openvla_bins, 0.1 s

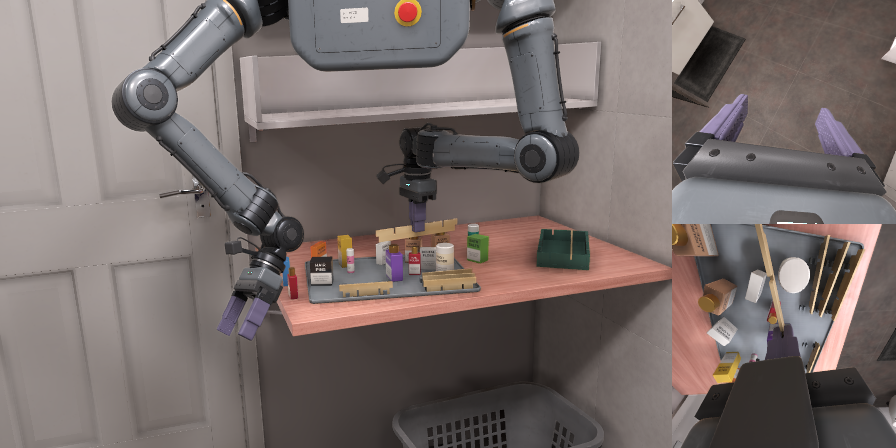R 202 6 1521, 4 97 25, 39 22 -89, 3. L -190 201 1169, -39 86 -32, -54 7 84, 94. Base. Camera 536, -4 -97 -25

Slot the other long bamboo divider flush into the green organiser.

146 127 135 128 118 125 0 128 128 128 128 128 128 255 128 128 128
